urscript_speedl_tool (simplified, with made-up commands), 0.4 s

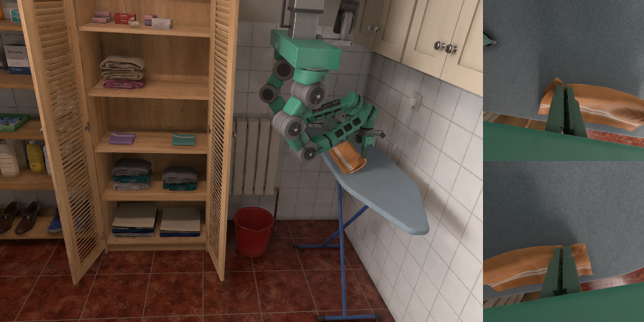R 674 758 1643, 13 99 1, 9 0 -100, 3. L 656 758 1830, 12 99 1, 9 0 -100, 3. Base. Camera 1705, 3 44 90, 100 -6 0

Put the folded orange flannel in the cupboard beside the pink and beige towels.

right: speedl(in_tool([0.014, -0.001, -0.185, -0.02, 0.51, 0.00]), a=5)
right: rq_move(255)
left: speedl(in_tool([0.013, 0.000, -0.185, 0.02, 0.50, -0.02]), a=5)
left: rq_move(255)
set_base([0.000, 0.000, 0.000])
